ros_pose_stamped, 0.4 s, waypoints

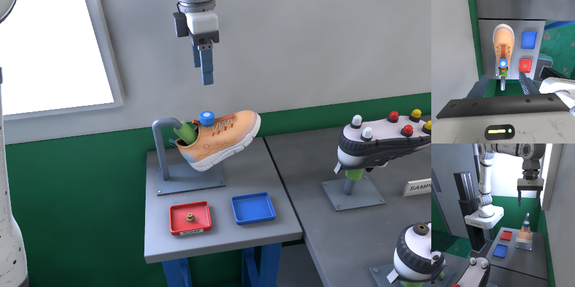R 510 -251 299, 1 -1 -100, -97 -24 -1, 70. Camera -88 -284 592, 78 2 -63, -1 -100 -5
pose: {position: {x: 0.5101, y: -0.2514, z: 0.2994}, orientation: {x: 0.787, y: -0.617, z: 0.006, w: 0.001}}
gripper: {position: 0.0699}

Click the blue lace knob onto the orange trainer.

finished: true
